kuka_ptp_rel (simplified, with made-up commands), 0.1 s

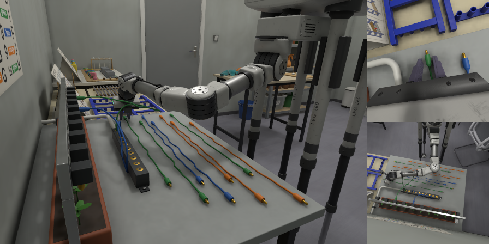R joints -18 74 85 90 -86 -63 23, 723 -383 16, -2 -56 -83, -100 3 1, 26. Torso joints 602. Base. Camera 950 687 370, -42 -84 -33, -90 44 3

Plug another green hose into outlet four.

GRIP(0.0)
